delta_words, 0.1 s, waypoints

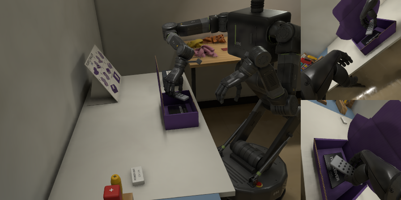R 74 630 1286, 0 100 0, -71 0 -71, 34, tips 16 20 124, 21 69 126, 4 69 125, -12 68 122, -28 65 109. L 290 572 1077, -5 100 0, 100 5 -5, 50, tips 14 -14 124, 21 -79 125, 4 -79 125, -13 -80 121, -27 -82 110. Base. Camera 1546, -4 45 89, 100 10 0

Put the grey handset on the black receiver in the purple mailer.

R left 1 down 45 near 1 tipaway 0 close 15t500530491i499482495m501491497r500495499l500500500 L right 0 tipaway 0 open 1i500500500m500500500r500500500l500501500 B500500500
